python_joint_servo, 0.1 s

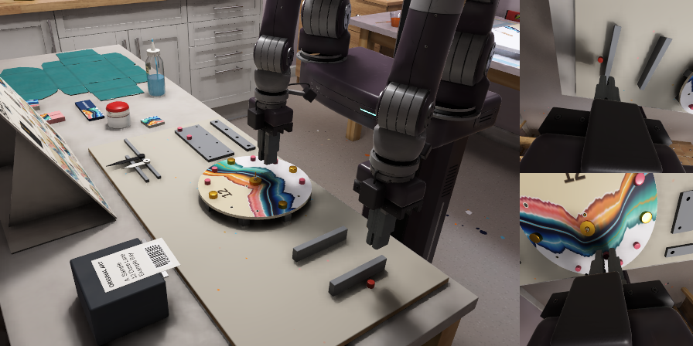R joints -31 16 37 104 -2 23 33, 344 -21 79, 1 -1 -100, -1 -100 1, 11. L joints 23 18 29 110 0 23 -23, 365 317 94, 1 0 -100, 0 -100 0, 3. Torso joints 715. Base. Camera 862 685 562, -50 -70 -51, -83 56 3
right.servo_j([-0.545, 0.273, 0.652, 1.818, -0.037, 0.395, 0.584])
right.gripper.move(0.011)
left.servo_j([0.398, 0.310, 0.504, 1.920, 0.000, 0.395, -0.397])
left.gripper.move(0.003)
torso.move(0.715)
base.move(0.000, 0.000, 0.000)

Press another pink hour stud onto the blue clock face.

right.servo_j([-0.669, 0.349, 0.611, 1.720, -0.006, 0.452, 0.679])
right.gripper.move(0.007)
left.servo_j([0.399, 0.310, 0.504, 1.920, 0.003, 0.395, -0.401])
left.gripper.move(0.006)
